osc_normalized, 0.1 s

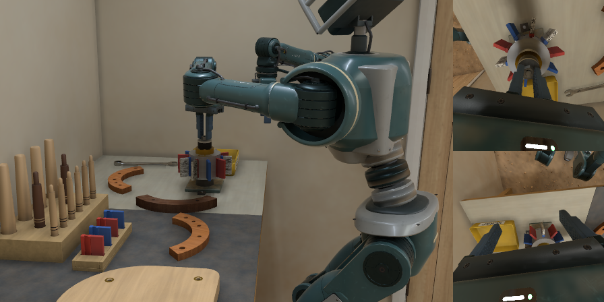R 361 -181 968, 1 0 -100, -53 85 0, 110. L 511 -63 910, 0 0 -100, 100 0 0, 18. Base. Camera -347 1281 1271, 49 -84 -25, -86 -50 1

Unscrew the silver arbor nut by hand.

[0.000, 0.000, 0.000, 0.000, 0.000, 0.000, -1.00, 0.001, 0.000, 0.000, 0.003, 0.011, 0.021, 0.47, 0.000, 0.000, 0.000]
